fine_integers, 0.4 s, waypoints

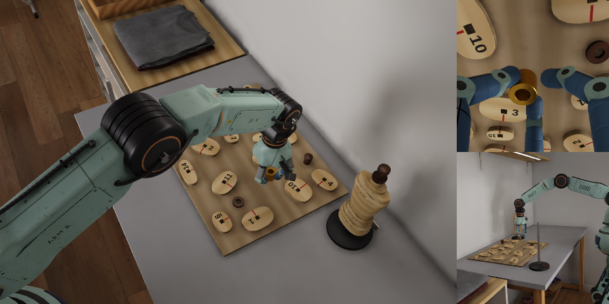R 658 -40 85, 1 0 -100, -64 76 -1, 25, tips 0 -22 147, 15 9 145, -18 12 147. Base. Camera 162 -385 961, 43 43 -80, 73 -68 2
65816,-4021,8524,-10731,29406,-128,2526,0,-2247,14689,1518,873,14521,-1804,1243,14672,0,0,0

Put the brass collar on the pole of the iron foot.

62060,2216,15524,-10758,29455,-211,871,0,-1644,14487,1368,773,14421,-1251,589,14368,-1,0,1
